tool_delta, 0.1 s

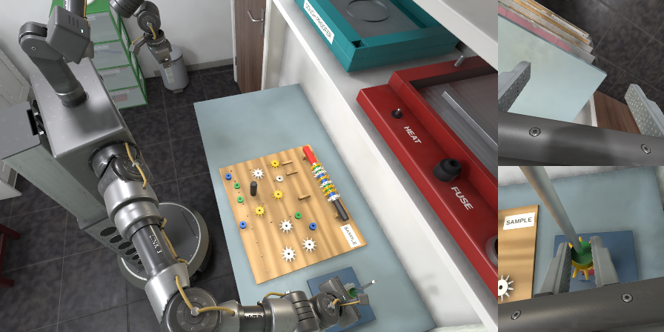R 313 866 132, 69 65 32, 42 0 -91, 23. L -320 683 887, 0 100 0, -54 0 84, 110. Base. Camera 1017, 1 83 55, 100 -1 0

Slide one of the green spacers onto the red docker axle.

R496500503500500500519 L501501500 B500500500
